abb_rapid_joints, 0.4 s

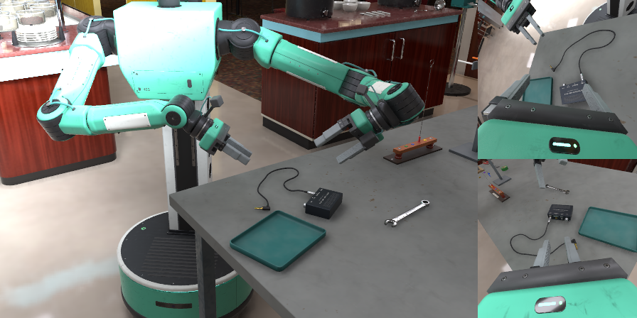R joints 67 1 -77 88 -108 44 -8, 530 292 926, 6 83 -55, 100 -6 2, 30. L joints 39 67 -22 75 119 -104 41, 546 510 959, -3 -77 -64, -57 54 -62, 110. Torso joints 577. Camera 1692 390 1468, -90 -9 -43, -10 100 -1
T_ROB_R: MoveAbsJ [66.6,1.5,-76.6,87.7,-108.4,44.3,-8.4], vmax, fine, tool0;
T_ROB_R: g_MoveTo 29.8;
T_ROB_L: MoveAbsJ [38.9,66.6,-21.9,75.1,118.6,-103.9,41.3], vmax, fine, tool0;
T_ROB_L: g_MoveTo 110.0;
Set_torso [576.9];

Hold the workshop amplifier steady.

T_ROB_R: MoveAbsJ [64.4,-6.8,-79.4,79.6,-115.7,41.7,-3.2], vmax, fine, tool0;
T_ROB_L: MoveAbsJ [50.1,61.6,-36.3,62.1,114.0,-110.7,57.2], vmax, fine, tool0;
